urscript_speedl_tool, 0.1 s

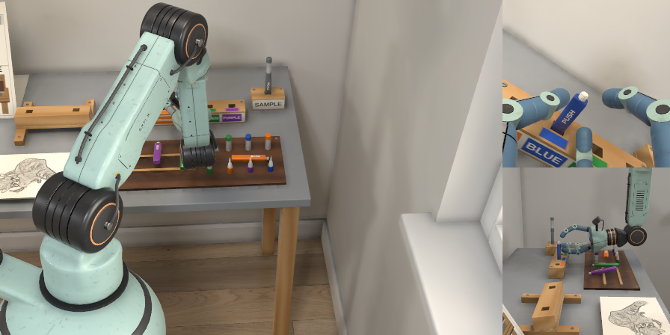R -147 1117 1399, -16 12 98, 98 -6 16, 41, tips 0 -27 147, 23 13 146, -30 14 148. Base. Camera 2015, 1 70 71, 100 -1 0

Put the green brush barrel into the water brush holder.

speedl(in_tool([0.017, -0.005, -0.096, -0.17, -0.80, -0.20]), a=5)
rq_move(187)
set_thumb([0.000, 0.000, 0.000])
set_index([0.000, 0.000, 0.000])
set_middle([0.020, -0.003, -0.004])
set_base([0.000, 0.000, 0.00])
